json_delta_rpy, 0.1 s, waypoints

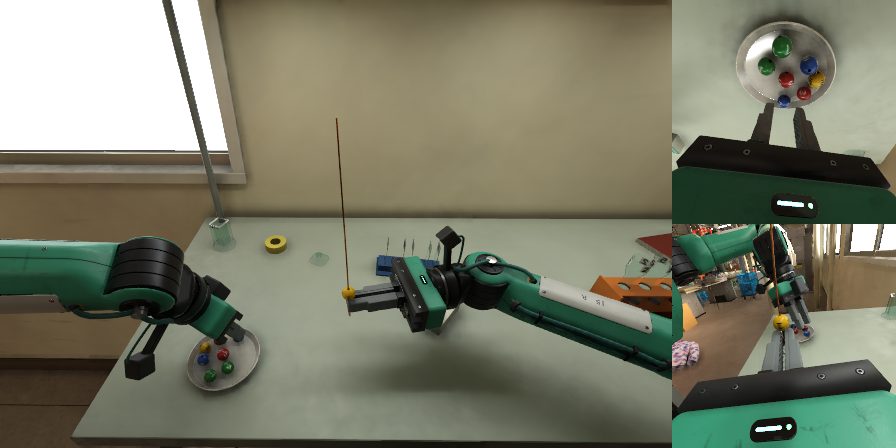R 472 -24 129, -18 98 -4, 98 18 4, 4. L 482 184 48, 34 -19 -92, 50 86 1, 27. Base. Head 1 35. Camera 143 1 501, 82 1 -57, 1 -100 0

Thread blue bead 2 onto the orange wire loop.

{"right": {"position": {"x": 0.5, "y": -0.6, "z": -0.6}, "rotation": {"roll": -0.2, "pitch": 0.6, "yaw": -0.6}, "grip": 0.00}, "left": {"position": {"x": 0.1, "y": -0.1, "z": 0.3}, "rotation": {"roll": 0.0, "pitch": 0.1, "yaw": 0.0}}, "base": {"forward": 0.0, "left": 0.2, "turn_left": 0.0}, "head": {"pan": 0.2, "tilt": 0.1}}
